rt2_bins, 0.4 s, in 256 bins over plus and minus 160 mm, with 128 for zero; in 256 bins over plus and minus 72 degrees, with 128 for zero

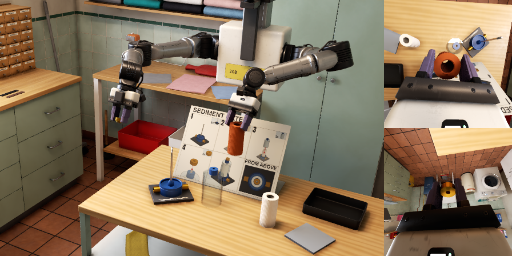R 752 -280 291, 42 -2 -91, 1 100 -2, 29. L 646 127 312, 55 -12 -82, -22 -98 0, 52. Base. Camera 2103 528 911, -86 -34 -38, -38 92 5

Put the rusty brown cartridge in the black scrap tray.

0 128 128 128 128 128 128 210 107 199 110 128 127 137 152 128 128 128
